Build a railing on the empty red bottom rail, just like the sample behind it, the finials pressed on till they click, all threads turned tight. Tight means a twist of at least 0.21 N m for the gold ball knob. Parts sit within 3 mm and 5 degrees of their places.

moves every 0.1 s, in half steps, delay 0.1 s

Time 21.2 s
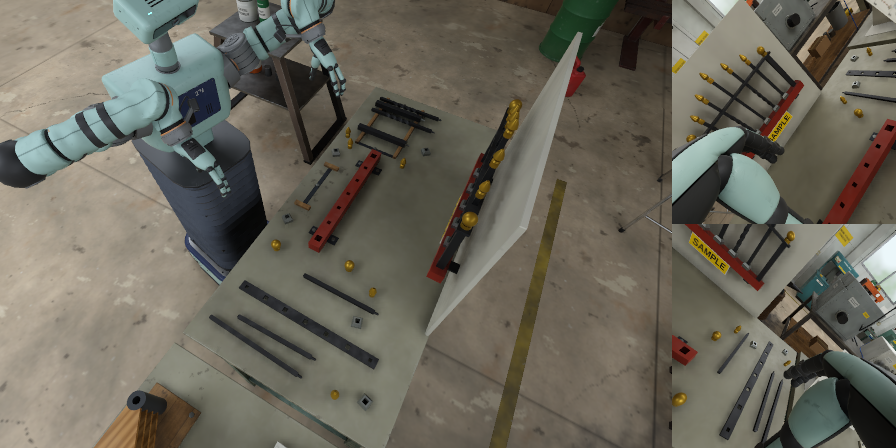C557 R432660382500600500576500435081t513490603i518589604m503590605e348632367 L497649460500600500424500565081t513510603i518411604m503410605e491634543

R497496502 E485503
E466508
E455511
E462509
hold
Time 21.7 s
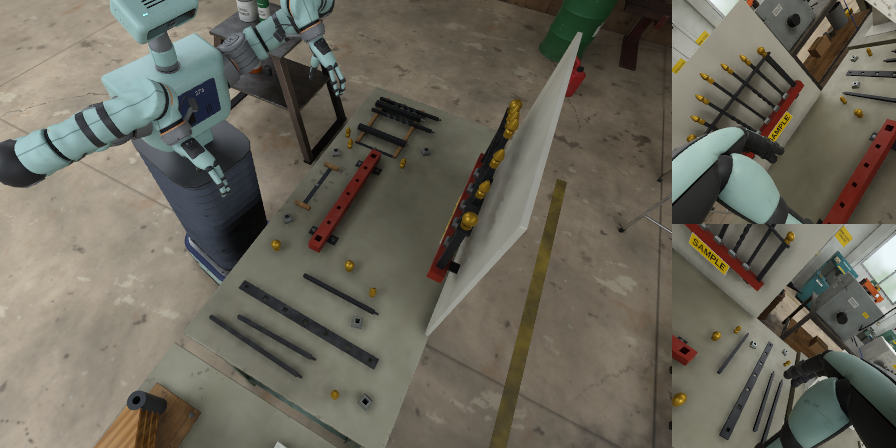C557 R432660382500600500576500435081t513490603i518589604m503590605e348632367 L497649460500600500424500565081t513510603i518411604m503410605e491633544

hold
hold
hold
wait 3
E512500
E538500
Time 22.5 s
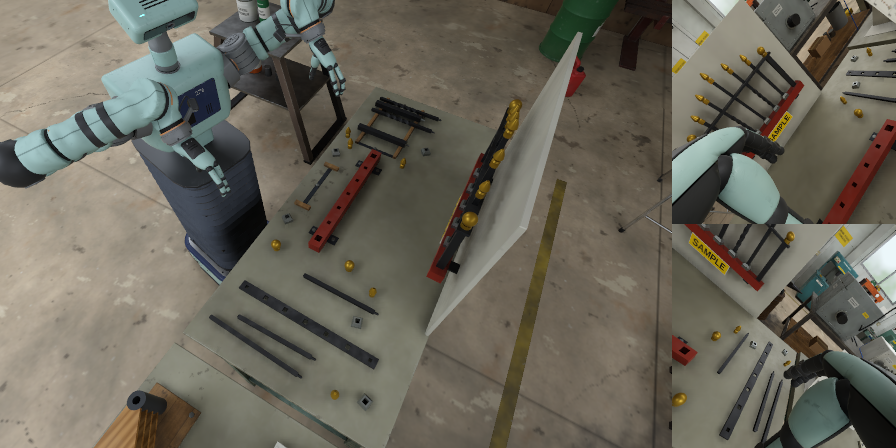C557 R432660383500600500576500435081t513490603i518589604m503590605e348632367 L497649460500600500424500565081t513510603i518411604m503410605e491633544

E571500
E597500
E607500
E597500
E569500
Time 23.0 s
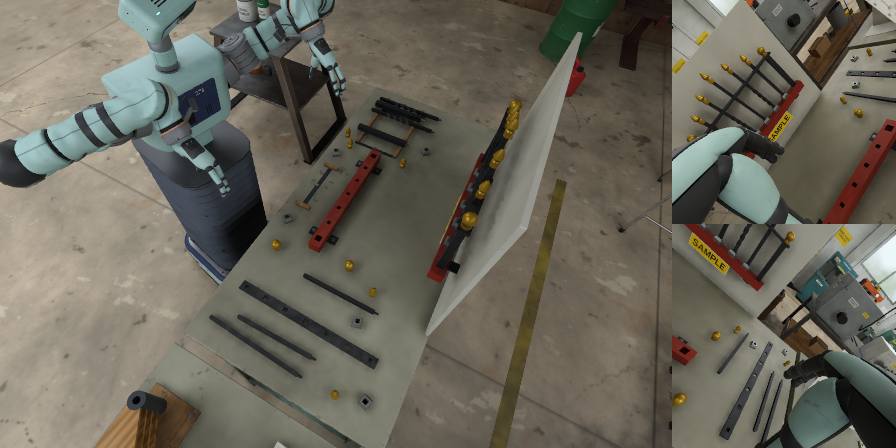C557 R432660383500600500576500435081t513490603i518589604m503590605e348632367 L497649460500600500424500565081t513510603i518411604m503410605e491633544

hold
hold
hold
hold
hold
hold
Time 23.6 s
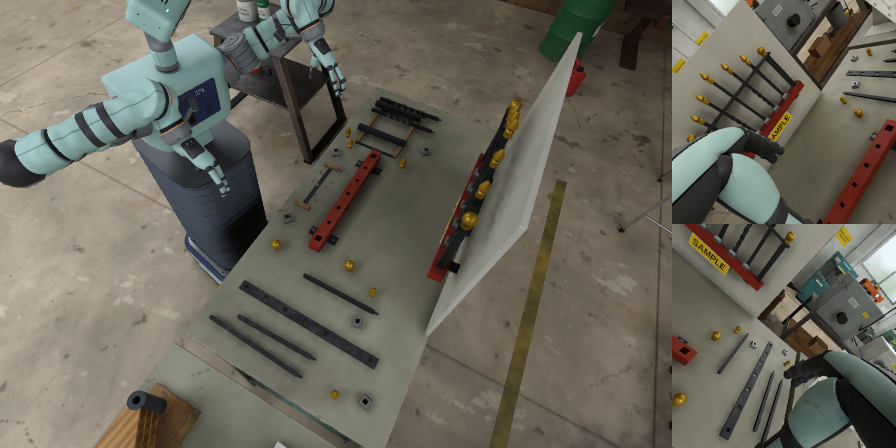C557 R432660383500600500576500435081t513490603i518589604m503590605e348632367 L497649460500600500424500565081t513510603i518411604m503410605e491633544

hold
E489500
E464500
E432500
E405500
E393500
E401500
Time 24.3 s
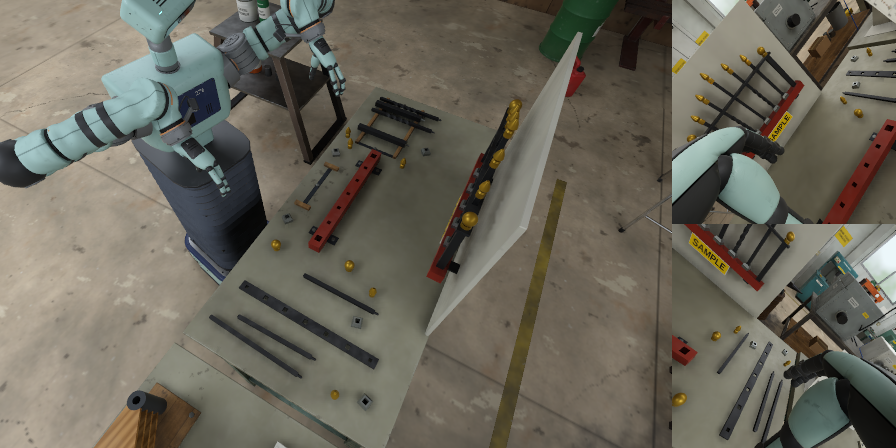C557 R432660383500600500576500435081t513490603i518589604m503590605e348632367 L497649460500600500424500565081t513510603i518411604m503410605e491633544

E428500
hold
hold
hold
hold
